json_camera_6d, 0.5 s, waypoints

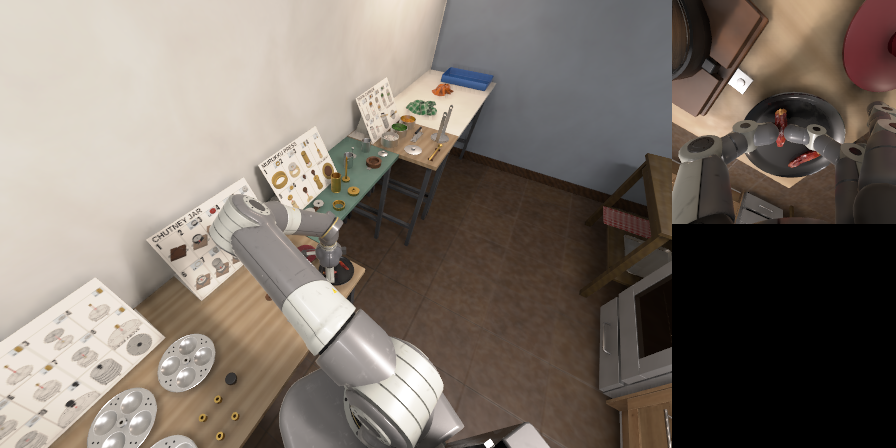R -27 194 1110, 0 67 74, -8 -74 67, 5, tips 0 -18 157, 30 107 170, 0 10 160, -30 109 169. Base. Camera 975, 0 -67 -74
{"arm": {"position": [-0.027, 0.194, 1.110], "rotation": [-0.997, 0.058, -0.053, -0.079, -0.738, 0.671], "gripper": 0.005, "thumb": [0.000, -0.018, 0.157], "index": [0.030, 0.107, 0.170], "middle": [0.000, 0.010, 0.160], "ring": [-0.030, 0.109, 0.169]}, "base": [0.000, 0.000, 0.000]}

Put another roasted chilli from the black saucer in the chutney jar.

{"arm": {"position": [-0.034, 0.138, 1.033], "rotation": [-0.996, 0.055, -0.069, -0.086, -0.766, 0.637], "gripper": 0.000, "thumb": [0.000, -0.016, 0.156], "index": [0.030, 0.101, 0.173], "middle": [0.000, 0.006, 0.158], "ring": [-0.030, 0.101, 0.173]}, "base": [0.000, 0.000, 0.000]}
